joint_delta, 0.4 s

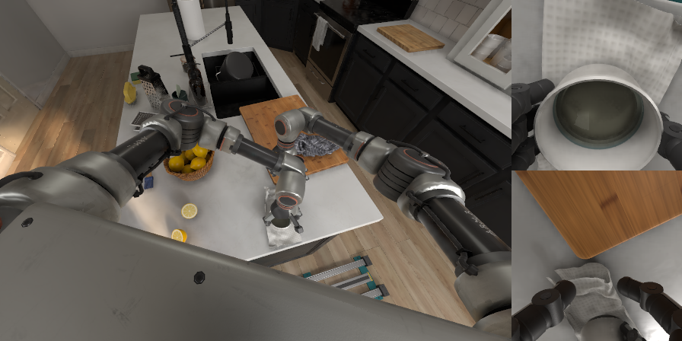R joints 67 2 -85 54 -105 87 -48, 545 26 84, -17 -3 -99, 18 -98 0, 34, tips 0 -27 144, 23 101 131, 0 25 146, -23 101 131. L joints 71 10 -109 94 -112 71 -142, 379 -9 38, 1 0 -100, -60 80 0, 82, tips 0 52 145, 23 -42 146, 0 -48 146, -23 -43 147. Torso joints 919. Base. Head 15 56. Camera 119 18 723, 54 14 -83, 26 -97 0

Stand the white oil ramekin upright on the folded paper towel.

R500500500500500500500501t500500500i500502498m500500500r500502498 L500500500500501501500505t500503500i500497500m500497500r500497500 B500500500
